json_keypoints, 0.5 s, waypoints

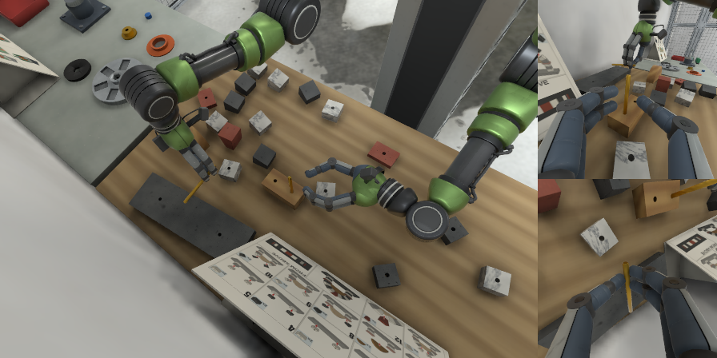R 562 -206 95, 7 51 -86, 7 85 52, 4, tips 0 -11 146, 12 10 147, -12 10 147. L 435 2 96, 55 -83 -9, -83 -55 0, 25, tips 0 22 146, 12 -21 147, -12 -21 147. Base. Camera 649 176 739, -23 -36 -91, -66 74 -13
{"right": {"points": [554.2, -267.3, 197.7, 561.2, -215.9, 88.9, 562.9, -195.7, 101.1], "thumb": [0.0, -11.0, 146.1], "index": [11.5, 10.0, 146.9], "middle": [-11.5, 9.5, 146.9]}, "left": {"points": [369.3, 101.3, 106.3, 416.2, -10.9, 95.5, 454.1, 14.1, 95.6], "thumb": [0.0, 21.6, 145.7], "index": [11.5, -20.8, 146.6], "middle": [-11.5, -21.0, 146.5]}, "base": [0.0, 0.0, 0.000]}

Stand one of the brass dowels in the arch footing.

{"right": {"points": [593.3, -242.4, 220.6, 589.8, -247.5, 100.4, 581.4, -229.3, 101.5], "thumb": [0.0, -5.4, 144.2], "index": [11.5, 6.8, 146.6], "middle": [-11.5, 6.8, 146.6]}, "left": {"points": [370.0, 101.3, 105.4, 417.1, -10.8, 94.9, 454.7, 14.0, 95.1], "thumb": [0.0, 21.8, 145.7], "index": [11.5, -20.7, 146.8], "middle": [-11.5, -20.6, 146.6]}, "base": [-0.2, 0.0, 0.000]}
